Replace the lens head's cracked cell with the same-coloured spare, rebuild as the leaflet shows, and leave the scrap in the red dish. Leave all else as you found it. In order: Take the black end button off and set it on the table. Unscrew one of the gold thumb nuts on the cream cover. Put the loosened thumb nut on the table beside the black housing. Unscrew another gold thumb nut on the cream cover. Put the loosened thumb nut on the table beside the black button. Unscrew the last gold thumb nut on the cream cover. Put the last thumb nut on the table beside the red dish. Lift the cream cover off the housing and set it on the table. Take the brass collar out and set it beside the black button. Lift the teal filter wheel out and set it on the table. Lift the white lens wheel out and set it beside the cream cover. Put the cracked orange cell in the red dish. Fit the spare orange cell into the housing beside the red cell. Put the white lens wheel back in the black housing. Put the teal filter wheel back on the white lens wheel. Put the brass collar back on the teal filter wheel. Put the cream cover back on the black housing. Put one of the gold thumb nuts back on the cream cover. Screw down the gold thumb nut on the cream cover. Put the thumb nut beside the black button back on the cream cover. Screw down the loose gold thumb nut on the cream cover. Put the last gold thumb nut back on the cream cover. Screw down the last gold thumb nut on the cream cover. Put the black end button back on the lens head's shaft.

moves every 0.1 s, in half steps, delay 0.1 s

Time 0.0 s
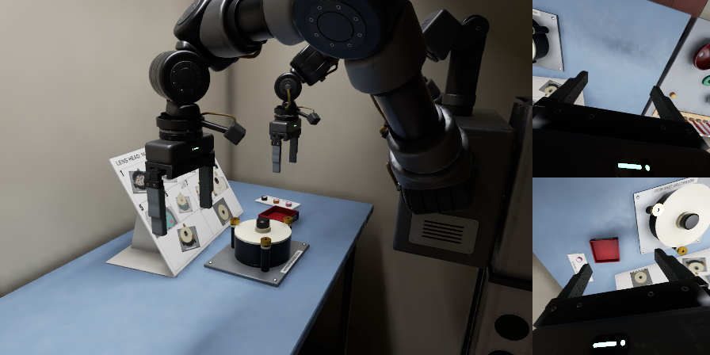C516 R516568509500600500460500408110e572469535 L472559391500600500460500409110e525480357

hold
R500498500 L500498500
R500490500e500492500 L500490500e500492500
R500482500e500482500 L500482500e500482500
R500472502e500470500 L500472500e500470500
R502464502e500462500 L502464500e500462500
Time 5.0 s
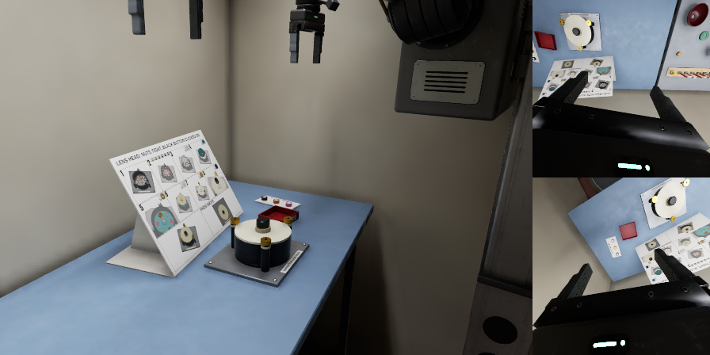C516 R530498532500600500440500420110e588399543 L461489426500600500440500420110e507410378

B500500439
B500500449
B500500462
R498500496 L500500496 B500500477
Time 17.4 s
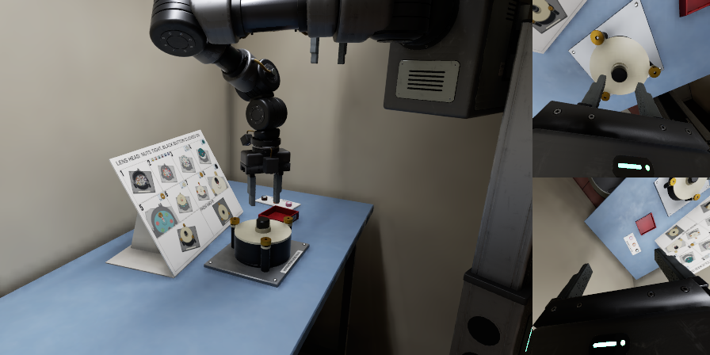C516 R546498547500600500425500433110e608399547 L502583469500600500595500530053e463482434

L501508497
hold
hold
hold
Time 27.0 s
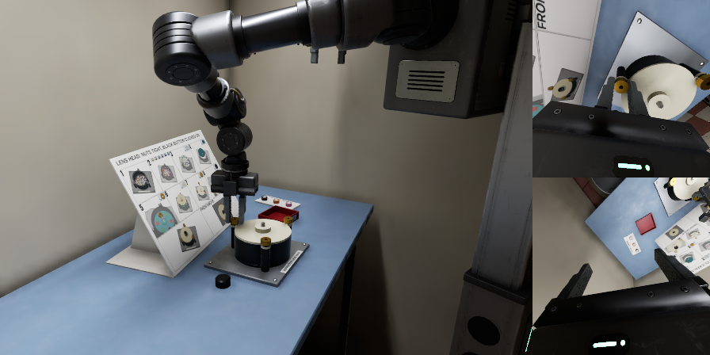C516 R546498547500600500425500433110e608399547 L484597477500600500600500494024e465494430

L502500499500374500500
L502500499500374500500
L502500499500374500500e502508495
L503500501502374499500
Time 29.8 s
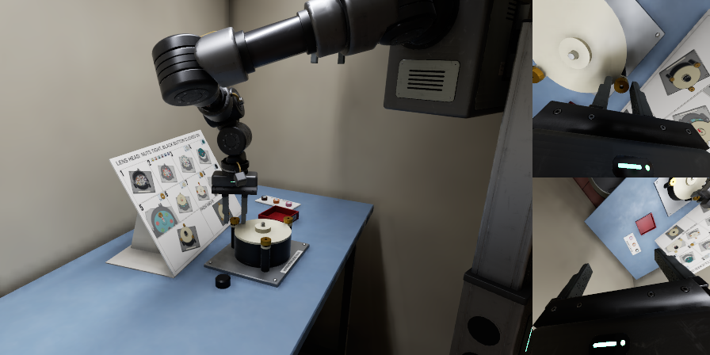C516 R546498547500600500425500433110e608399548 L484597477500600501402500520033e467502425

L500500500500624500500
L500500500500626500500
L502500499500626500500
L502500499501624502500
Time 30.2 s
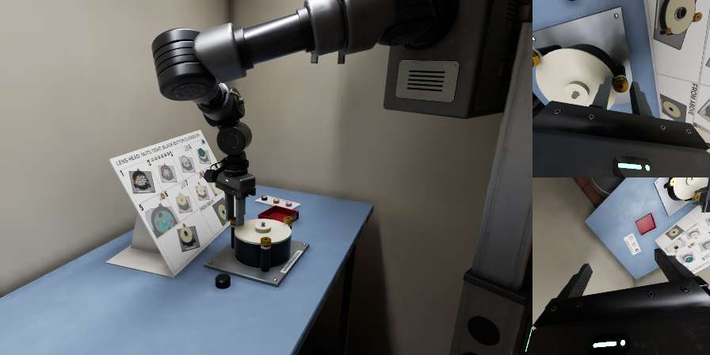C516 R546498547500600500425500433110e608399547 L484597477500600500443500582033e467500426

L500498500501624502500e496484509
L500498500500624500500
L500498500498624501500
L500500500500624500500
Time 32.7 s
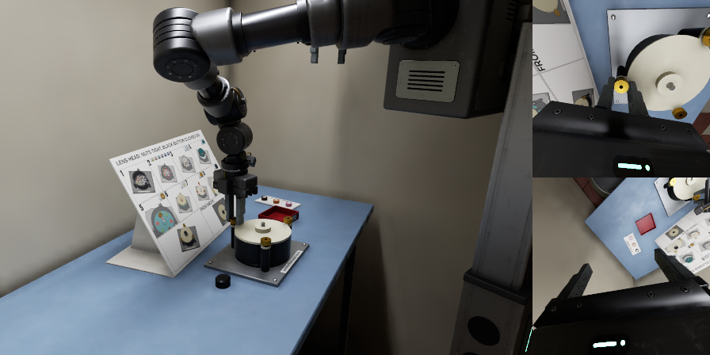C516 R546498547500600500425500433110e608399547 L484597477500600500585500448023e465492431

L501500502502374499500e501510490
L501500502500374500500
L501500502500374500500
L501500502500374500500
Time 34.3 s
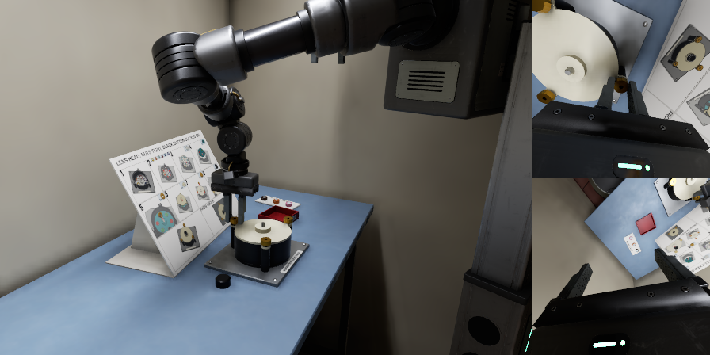C516 R546498547500600500425500433110e608399547 L484597477500600500402500519023e467502425

L501500502502374499500
L501500502500382500500
L501500502500420500500
L501500502502468499510
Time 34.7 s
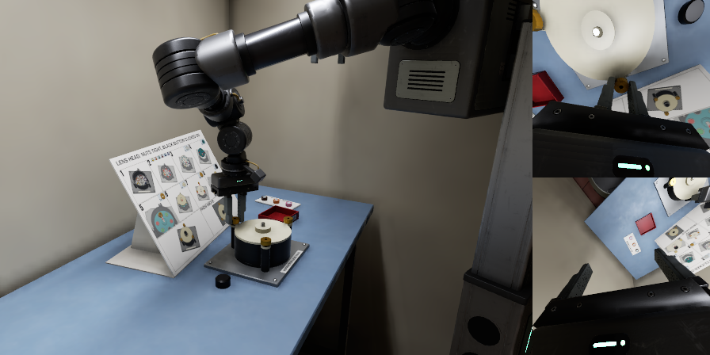C516 R546498547500600500425500433110e608399547 L484597477500600500422500438023e468504424

L501500502502494499509
hold
hold
L502500499500510500500
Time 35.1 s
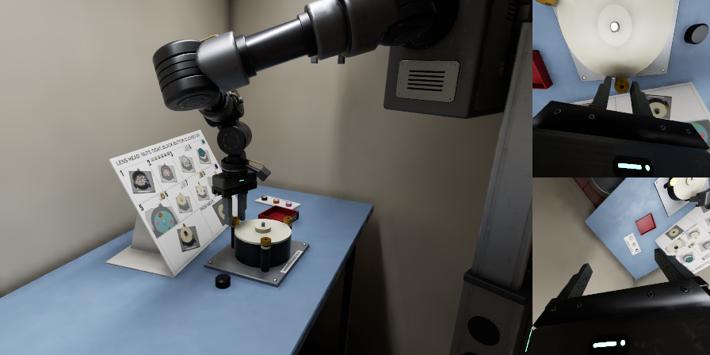C516 R546498547500600500425500433110e608399547 L484597477500600501432501427033e468505423

L502500499498550501500
L500500500498594501500e495486507
L500498500500618500500
L500498500500624500500
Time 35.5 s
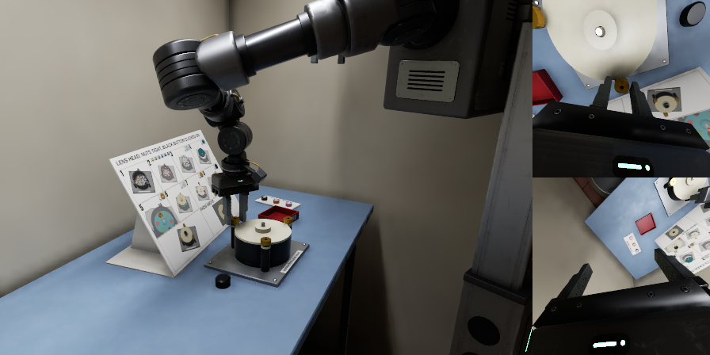C516 R546498547500600500425500433110e608399548 L484597477500600500407500462032e467503425

L502500499500626500500
L500500500500628500500
L500500500500626500500e494484506
L500500500501626502500
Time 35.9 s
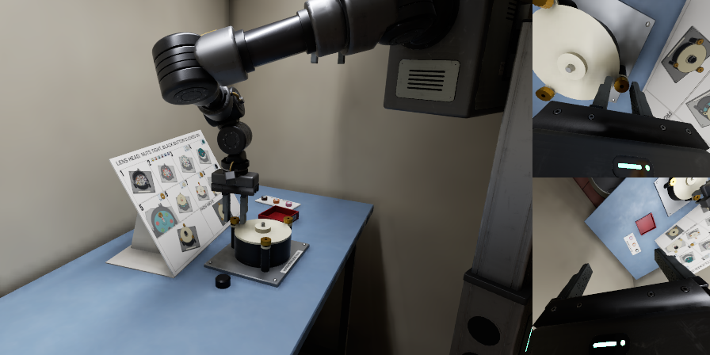C516 R546498547500600500425500433110e608399548 L484597477500600500412500547032e467501425

L501498502501626502500
L500498500498628501500
L500498500500626500500
L499500498500626500500e497486506
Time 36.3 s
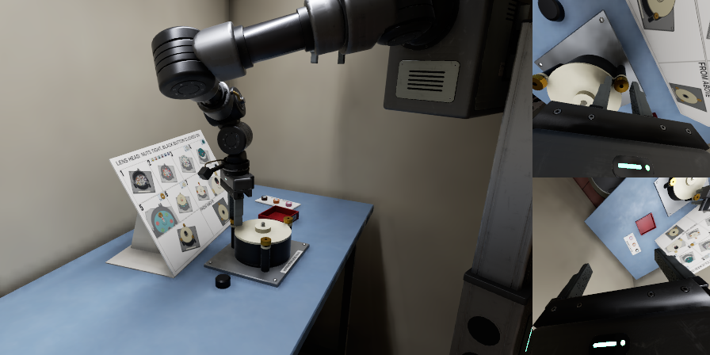C516 R546498547500600500425500433110e608399547 L484597477500600500469500595032e466499426

L499500498500626500500
L500500500501626502500
L502500499500626500500e497486511
L500500500500626500500
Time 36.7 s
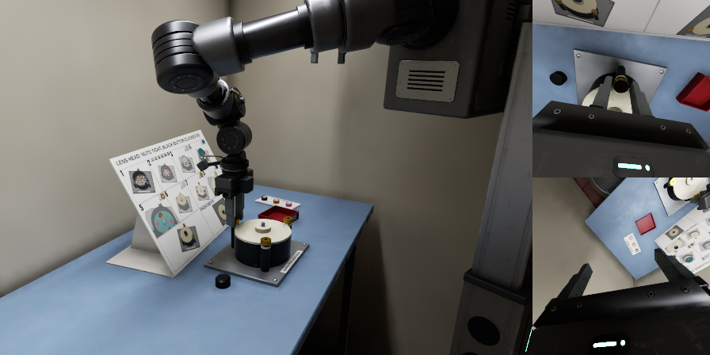C516 R546498547500600500425500433110e608399547 L484597477500600500553500585032e466497427

L501498502500626500500
L500500500501626502500
L500500500501626502500
L500500500500626500500e498484513
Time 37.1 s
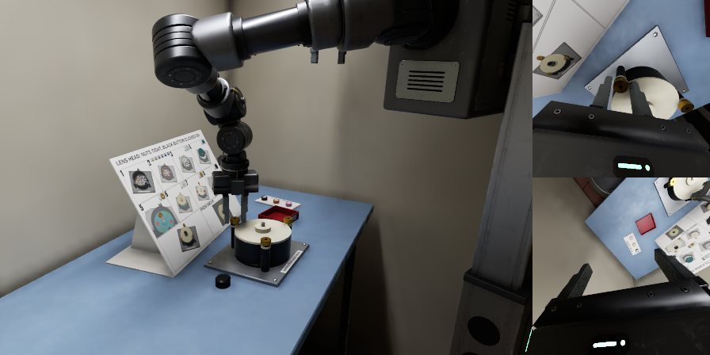C516 R546498547500600500425500433110e608399547 L484597477500600500600500502032e465494429

L500498500498624501500
L501500502500624500500
L500500500500626500500
L500500500500620500468
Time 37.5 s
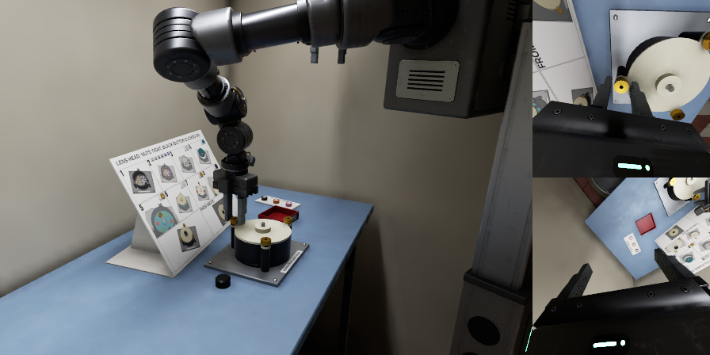C516 R546498547500600500425500433110e608399547 L484597477500600500574500433032e465492431

L502498499500578500500
L502498499500532500500
hold
hold
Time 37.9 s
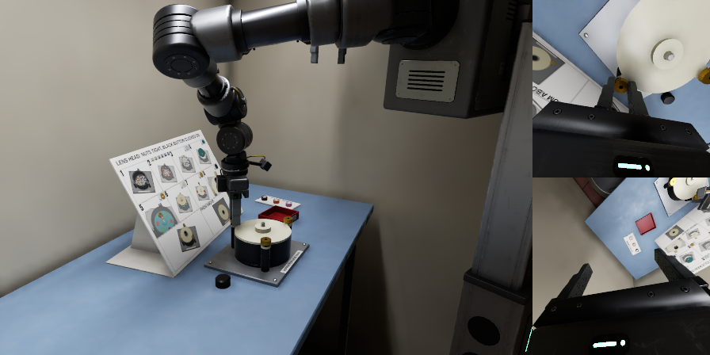C516 R546498547500600500425500433110e608399547 L484597477500600500527500404024e464491432

hold
hold
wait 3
L501496502500452500500e499496503
L501496502500404500500
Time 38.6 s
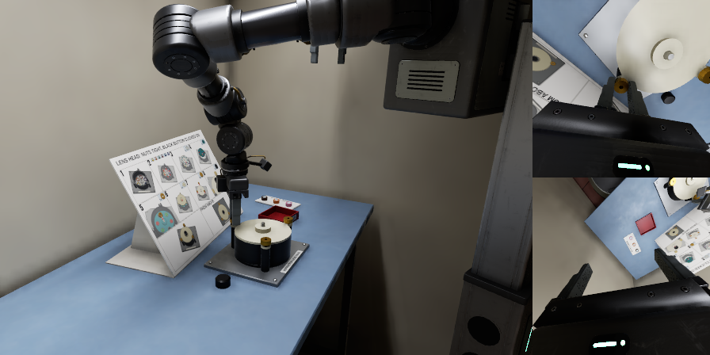C516 R546498547500600500425500433110e608399547 L484597477500600500529500404023e464491432

L503496501500376500500
L503496501500374500500
L503496501500374500500
L503496501502374499500
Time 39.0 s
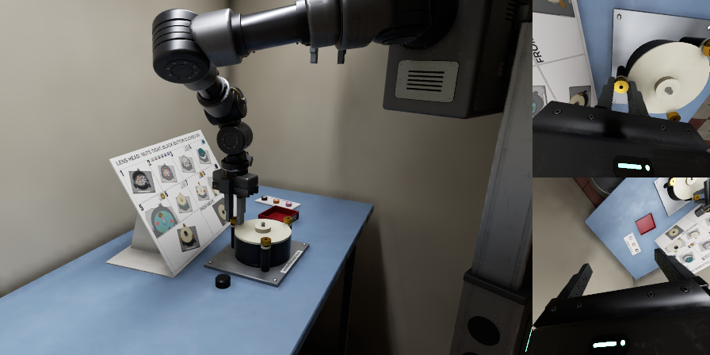C516 R546498547500600500425500433110e608399547 L484597477500600500590500457023e465492431

L503496501502374499500e502508492
L503496501502374499500
L503496501500372500500
L503496501500374500500
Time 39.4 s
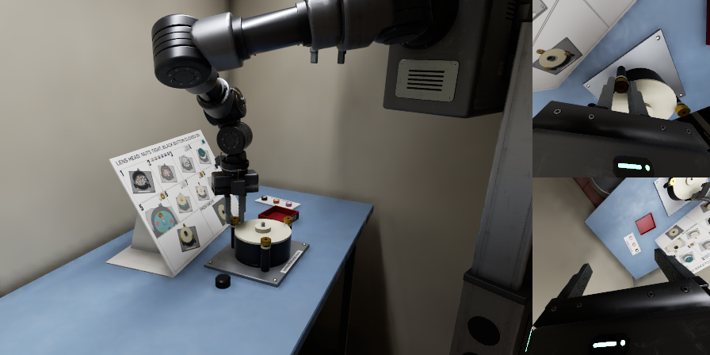C516 R546498547500600500425500433110e608399548 L484597477500600500591500542023e465495429

L503496501502374499500
L503496501502374499500e501508490
L503496501502376499500
L503496501502376499500
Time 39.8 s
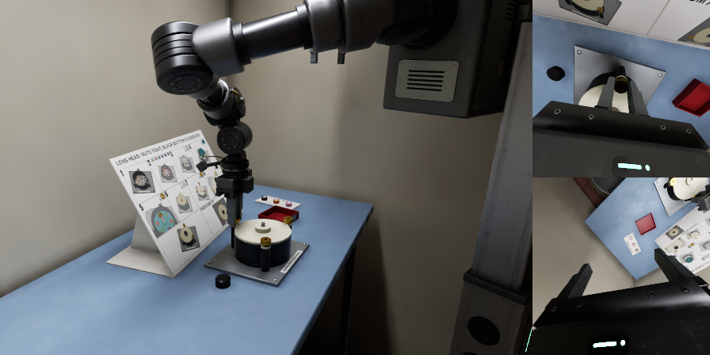C516 R546498547500600500425500433110e608399547 L484597477500600500516500599023e466498427

L503496501502374499500
L503496501502374499500e502506495
L503496501502372499500
L504496503502374499500
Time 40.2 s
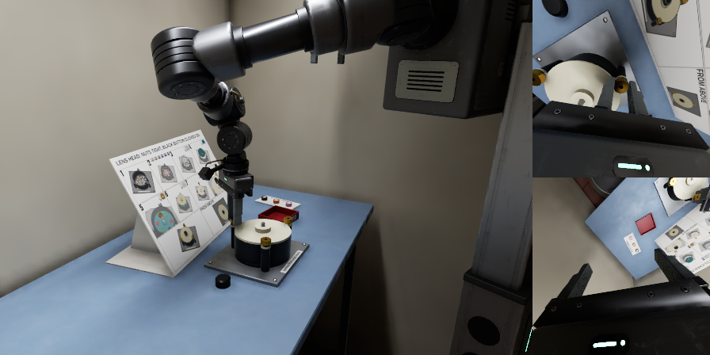C516 R546498547500600500425500433110e608399547 L484597477500600500442500582023e466500426

L504496503502376499500
L504496503502374499500
L504496503502374499500e502504495
L503496501502372499500
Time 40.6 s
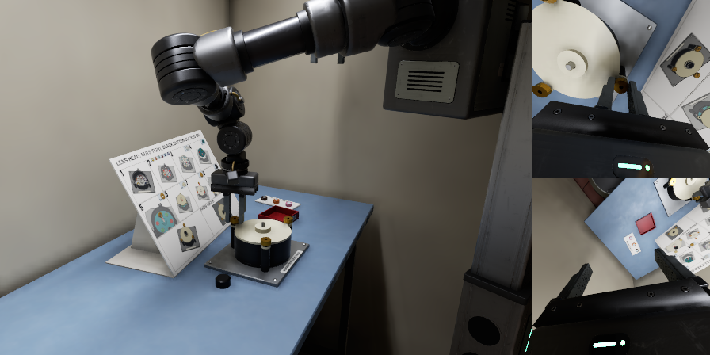C516 R546498547500600500425500433110e608399547 L484597477500600500400500508023e467502425

L503496501502374499500
L503498501502382499500
L503498501500424500500
L501498502500466500510
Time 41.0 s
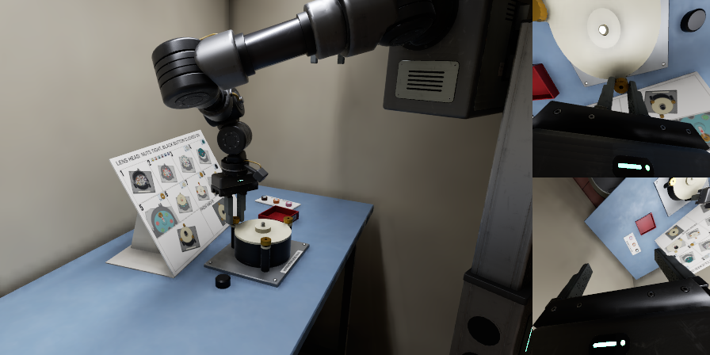C516 R546498547500600500425500433110e608399547 L484597477500600500426500432023e468504424

L501498502502494499509
hold
hold
L502500499500508500500
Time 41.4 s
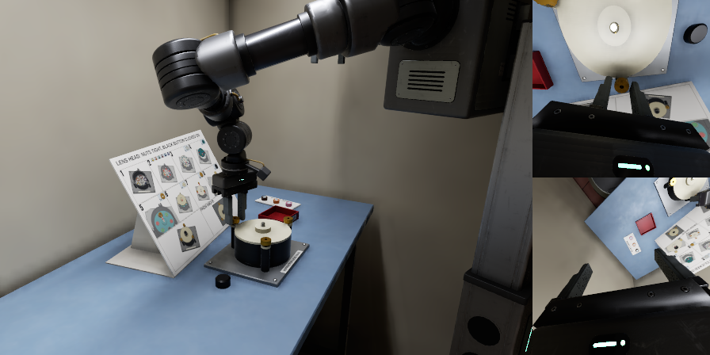C516 R546498547500600500425500433110e608399547 L484597477500600501431501428032e468504423

L502500499498548501500
L500498500498594501500
L501498502500620500500e495484507
L500500500500626500500
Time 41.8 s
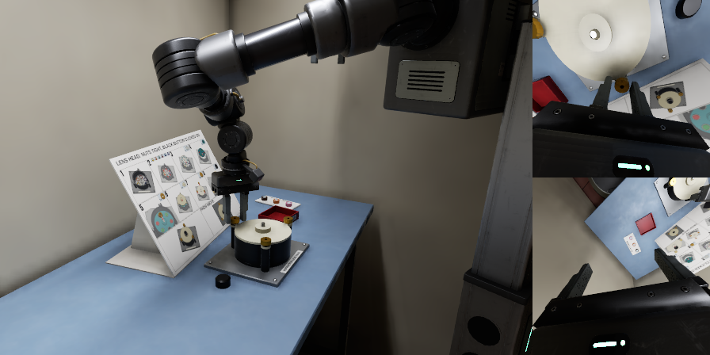C516 R546498547500600500425500433110e608399547 L484596477500600500407500462032e468504424

L500500500500626500500
L500500500500624500500
L502500499500626500500
L500500500501626502500e497488506
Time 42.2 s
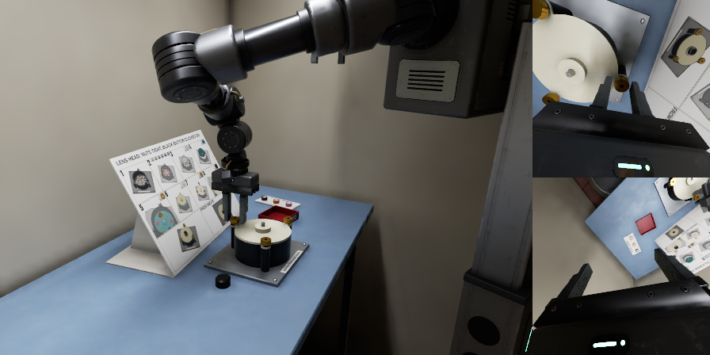C516 R546498547500600500425500433110e608399547 L484597477500600500412500547032e467501425

L500498500501626502500
L500498500500626500500
L500498500500624500500e496484509
L500500500500624500500
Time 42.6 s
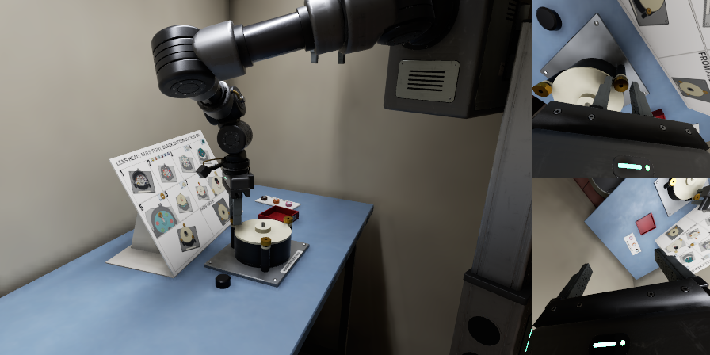C516 R546498547500600500425500433110e608399547 L484596477500600500480500598032e466499426

L500500500501626502500
L502500499501626502500
L500500500500626500500
L500498500498626501500e497486511
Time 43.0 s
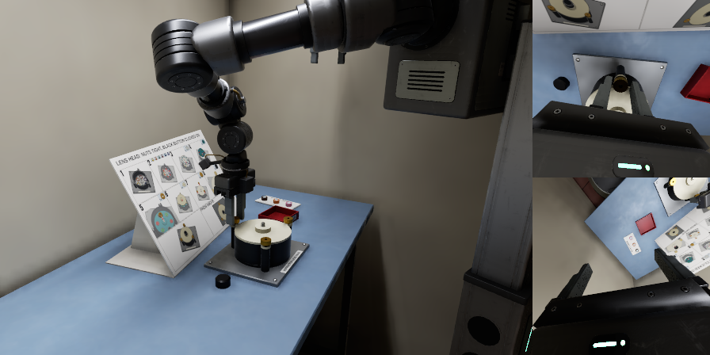C516 R546498547500600500425500433110e608399547 L484596477500600501570500571032e465496428

L500500500498626501500
L501500502500626500500
L500500500500626500500e497486506
L500498500500624500500
